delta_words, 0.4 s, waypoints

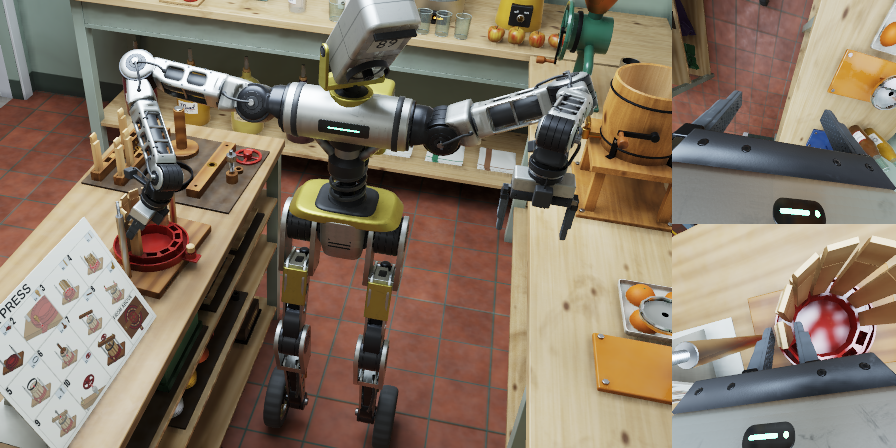R -438 1137 1463, -48 86 15, 30 1 95, 28. L 424 846 1149, 0 100 0, 98 0 -20, 110. Base. Camera 1273, 3 60 80, 100 -5 0

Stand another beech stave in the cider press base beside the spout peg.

R left 5 up 63 away 15 tipnear 1 cw 5 tipright 1 L right 0 B500500500
